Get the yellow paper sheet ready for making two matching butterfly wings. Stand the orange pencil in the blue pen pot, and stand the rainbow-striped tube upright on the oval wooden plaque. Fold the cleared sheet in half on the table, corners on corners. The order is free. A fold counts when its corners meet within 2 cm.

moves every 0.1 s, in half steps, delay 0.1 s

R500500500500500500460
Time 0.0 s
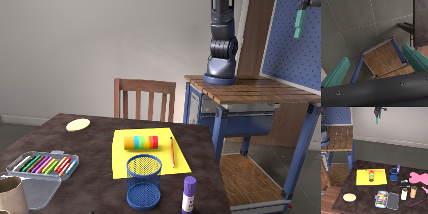C521 R614502405503600496401503510110e561403514

R492506501500500500460
R478514502500502500460
R455530502500506503500
R432544502500510503461
R411558503499520507500
R394568504500530510500
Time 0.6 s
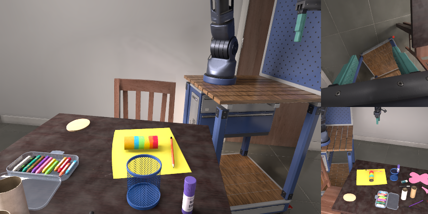C521 R609505405502600496401502512070e559403515

R383574506497540513500
R381576504496546515500
R378576505495548516500
R381576504495548516500
R380576506495548516500
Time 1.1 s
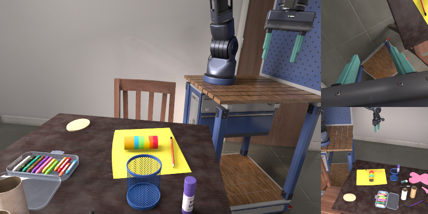C521 R586520406493600495407495537065e557404515

R380576506492546517500
R380576506492546517500
R380576506489546517500
R379574503489548517500
R379574503487548516500
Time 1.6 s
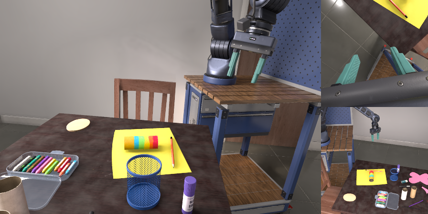C521 R562535407480598495425488566065e555406511

R381574504486546517500
R380576506485546516500
R380574506483546517500
R380574506485546516500
R381576504482544516500
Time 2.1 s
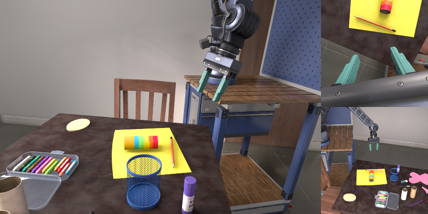C521 R538550408468595494452489587065e553411505

R381576504482544516500
R383578506480540515500
R384580504484534513500
R392582503487524510500
R403582499492514507500
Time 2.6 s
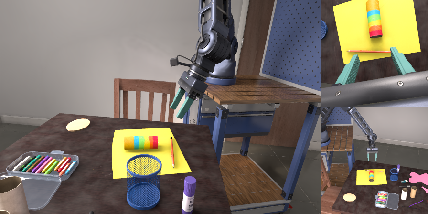C521 R514566409457590494480497598065e551419495

R426574499
R447562499
R470542499
hold
hold
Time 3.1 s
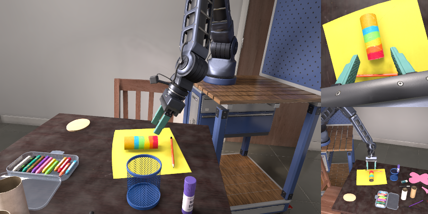C521 R499580409454589494487500599065e545429487

hold
R500502500
R495514496
R491532492500500500497
R482554491500500500496
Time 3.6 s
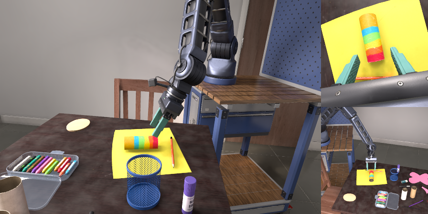C521 R498582409454589494486500599065e544430486

R475566490
R472566493
R475552496500500500497
R484532497
R491516498
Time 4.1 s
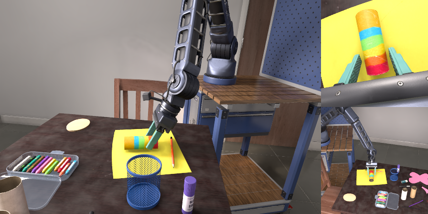C521 R494594408454589494487500599058e541438479

hold
R500500500500500500497
R500498500500500500496
hold
R500500500500500500497
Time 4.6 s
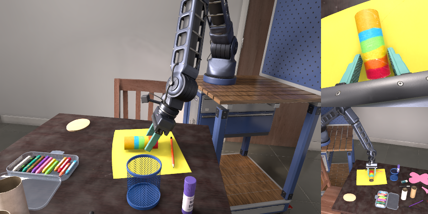C521 R493595407454589494487500599054e540440478

R500500500
R500500500500500500497
hold
R500500500500500500497
hold
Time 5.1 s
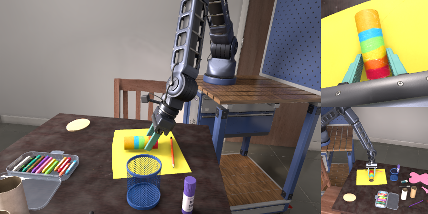C521 R493595407454589494487500599045e540440478

R500500500500500500497
hold
R500498500500500500497
hold
hold
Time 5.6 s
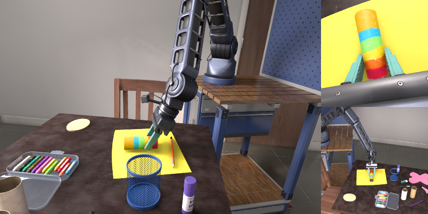C521 R493595407454589494487500599041e540440478

R500500500500500500497
hold
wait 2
R500482500
R499464502497502500500
R495438503494508501500
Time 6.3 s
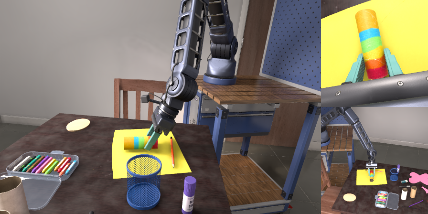C521 R493595407454589494487500599039e540440479

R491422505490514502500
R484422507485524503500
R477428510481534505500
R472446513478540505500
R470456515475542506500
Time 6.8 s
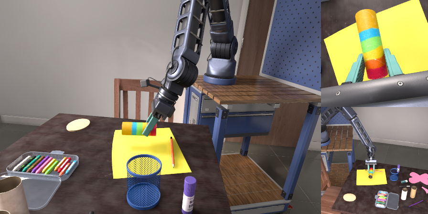C521 R491581408452587493498507600039e543431485

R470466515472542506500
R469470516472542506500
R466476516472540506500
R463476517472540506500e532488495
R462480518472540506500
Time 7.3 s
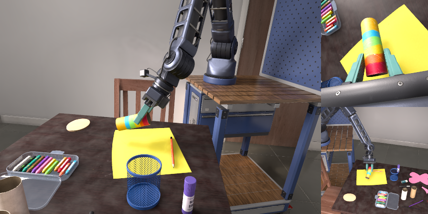C521 R485574411446584492525525593039e549426486

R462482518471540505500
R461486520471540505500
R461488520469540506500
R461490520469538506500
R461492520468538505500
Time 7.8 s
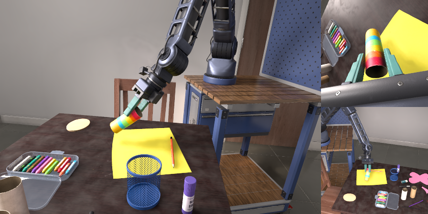C521 R477570415441580491548544576039e555425485

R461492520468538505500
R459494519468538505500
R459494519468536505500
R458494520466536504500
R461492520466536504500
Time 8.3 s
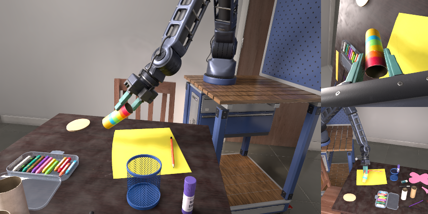C521 R469569419436576489563560549039e560426482

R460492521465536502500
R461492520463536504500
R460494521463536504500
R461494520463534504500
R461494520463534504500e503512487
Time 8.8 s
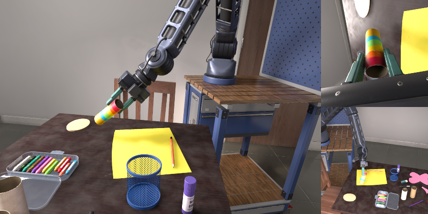C521 R461568423431571488570570516039e563428478

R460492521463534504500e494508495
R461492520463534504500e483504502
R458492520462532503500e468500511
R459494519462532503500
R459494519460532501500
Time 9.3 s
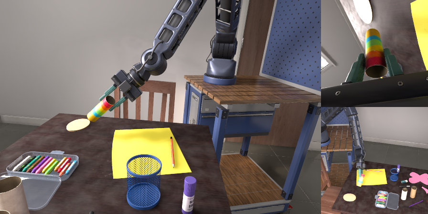C521 R453566427426566487568571482039e562430477

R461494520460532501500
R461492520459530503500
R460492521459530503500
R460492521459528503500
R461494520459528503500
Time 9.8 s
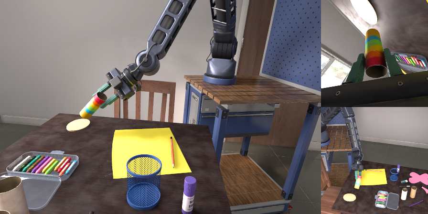C521 R445565431422561486559563449039e552429482

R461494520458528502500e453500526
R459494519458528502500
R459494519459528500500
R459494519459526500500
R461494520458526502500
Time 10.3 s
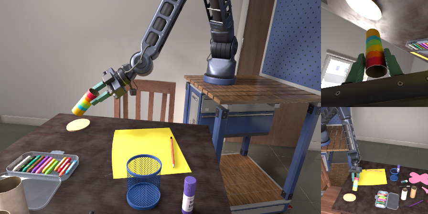C521 R437564435418556484545545423039e542429488

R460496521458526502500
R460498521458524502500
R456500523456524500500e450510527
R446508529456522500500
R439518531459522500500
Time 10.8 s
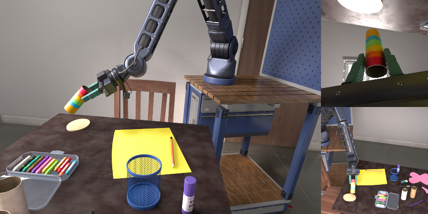C521 R429563440415550484530520407039e532430494

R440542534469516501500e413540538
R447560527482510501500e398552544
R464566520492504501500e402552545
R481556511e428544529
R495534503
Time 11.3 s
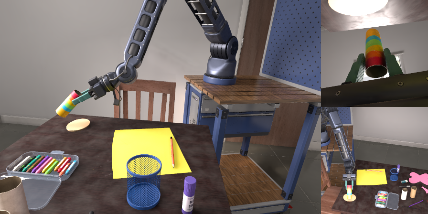C521 R418572445413547483519501402039e515438501

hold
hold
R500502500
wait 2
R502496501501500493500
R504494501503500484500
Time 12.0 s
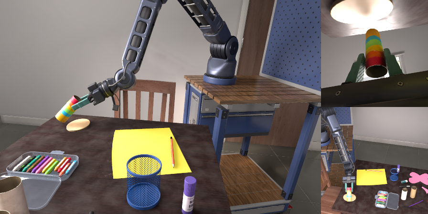C521 R417576446413546483520500402039e511441503

R507488503506500474500
R510486503508500465500
R510486503510500459500
R512488502510500456500
R510490500508500458500
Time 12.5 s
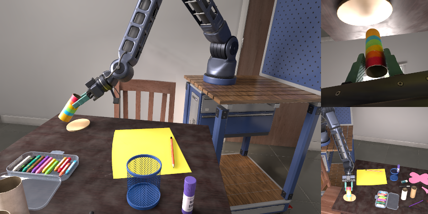C521 R418574447422561485519501402039e514436505

R507492501506500464500e515484504
R506496499505500465500e482492532
R504500501506500464500e446500567
R504506501506500461500e424512588
R507508501508500458500
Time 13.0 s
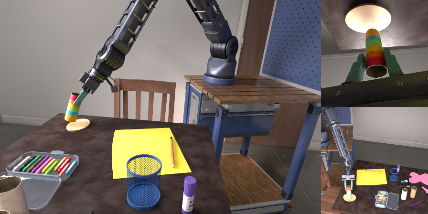C521 R420573447441580489519500402039e516432508

R507510501508500458500
R507510501507500462500
R504510501505498471500
R504504501502498481500
R502502501
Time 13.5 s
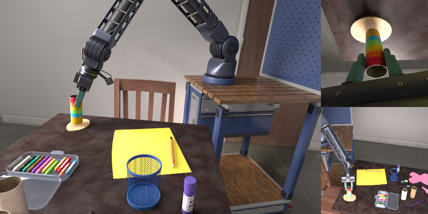C521 R421575447463593493519500402039e499438525

hold
hold
hold
R500502500
R500506500
R500510500
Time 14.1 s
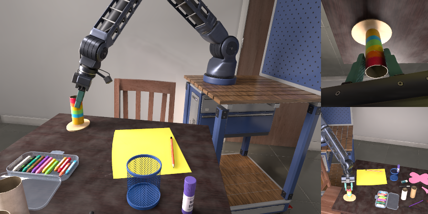C521 R421575447467594493520500402039e497440528

R500512500
R500514500500500500534
hold
hold
R500500500
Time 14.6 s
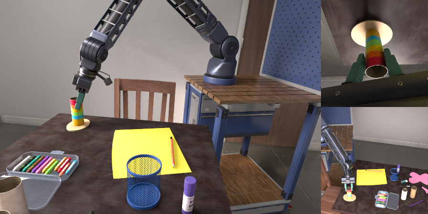C521 R421577447467594493520500402039e497441527

hold
hold
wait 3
R503484500
R504464501
R509434502
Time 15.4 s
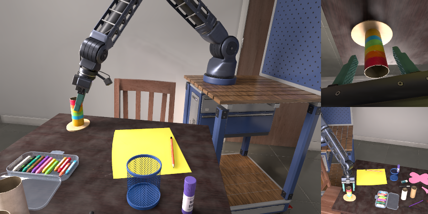C521 R421577447467594493520500402073e497440527

R512412502
R525396497501492498500
R543400491500484497500e533444545
R571430482501472496500e527452543
R594466473501462496460e521466535
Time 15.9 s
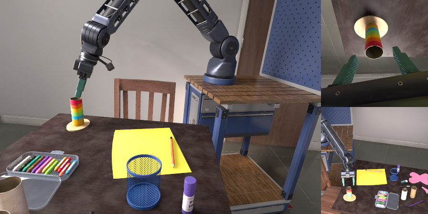C521 R424561447468594493523500403073e502431533

R606500470501456496460
R610516468499452494460
R608524468499450494464
R608528468498450496500
R609528467497450497500
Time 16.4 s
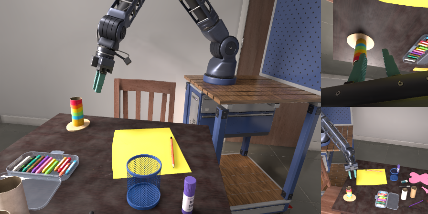C521 R444559441474595484550499413033e505426538

R610528468497452497500
R609528467496452499500e491506508
R608528468496452499500e489508507
R608528468494450501500e487510503
R608528468494450501500e493510497
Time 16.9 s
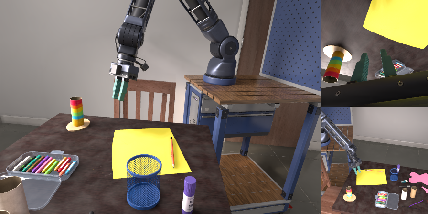C521 R466564434482595475576497435026e505426539

R608528468493450502500e493510492
R608528468492452504500e494510488
R608528468492452504500e495510483
R608528468491452505500e498510478
R606530467491452505500
